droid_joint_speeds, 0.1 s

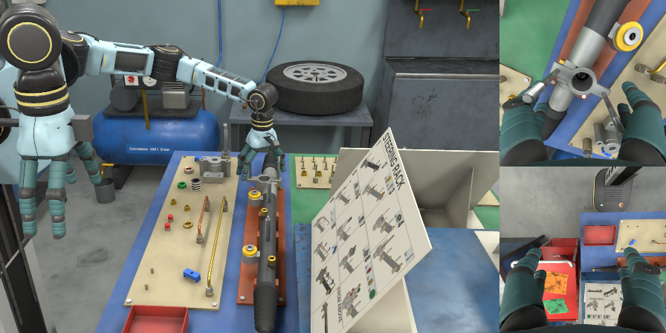R joints 30 121 -5 123 -52 97 116, 308 -361 411, 0 0 -100, 0 100 0, 112, tips 19 -66 131, 19 66 131, -19 66 131, -19 -66 131. L joints 70 47 -82 70 -100 79 -128, 553 323 93, 0 0 -100, -88 -47 0, 109, tips 19 63 131, 19 -63 131, -19 -63 131, -19 63 131. Torso joints 865. Base. Camera 594 -893 757, -5 88 -47, 100 6 0

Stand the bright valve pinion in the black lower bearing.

[0.01, 0.00, 0.00, 0.01, 0.00, 0.00, 0.00, 0.00, 0.000, 0.000, 0.000, 0.000, 0.000, 0.000, 0.000, 0.000, 0.000, 0.000, 0.000, 0.000, 0.13, 0.47, 0.10, 0.44, 0.10, 0.23, 0.08, 0.21, 0.000, -0.022, 0.002, 0.000, 0.019, 0.003, 0.000, 0.020, 0.002, 0.000, -0.020, 0.002, 0.000, 0.000, 0.000, 0.00]
